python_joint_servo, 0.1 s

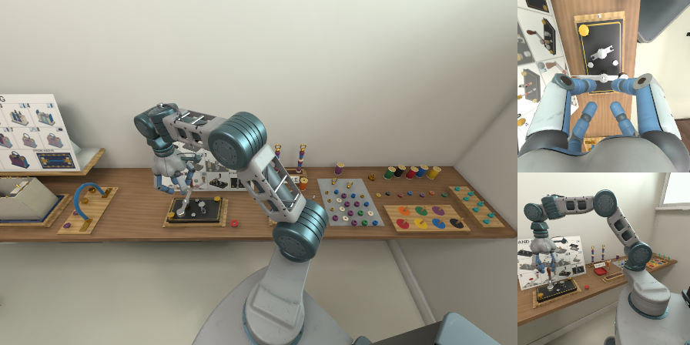R joints 67 -84 33 73 -1 74 -71, 562 -22 177, 0 0 -100, 4 100 0, 42, tips 0 -31 157, 31 0 157, 0 30 157, -31 0 157. Torso joints 569. Base. Head -43 45. Camera -1 107 744, 52 -48 -71, -68 -73 0
arm.servo_j([1.172, -1.459, 0.568, 1.283, -0.010, 1.292, -1.236])
arm.gripper.move(0.042)
arm.move_thumb(0.000, -0.031, 0.157)
arm.move_index(0.031, 0.000, 0.157)
arm.move_middle(0.000, 0.030, 0.157)
arm.move_ring(-0.031, 0.000, 0.157)
torso.move(0.569)
base.move(0.000, 0.000, 0.000)
head.move(-0.752, 0.785)

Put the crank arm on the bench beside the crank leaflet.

arm.servo_j([1.179, -1.467, 0.584, 1.300, -0.009, 1.259, -1.228])
arm.move_middle(0.000, 0.031, 0.157)
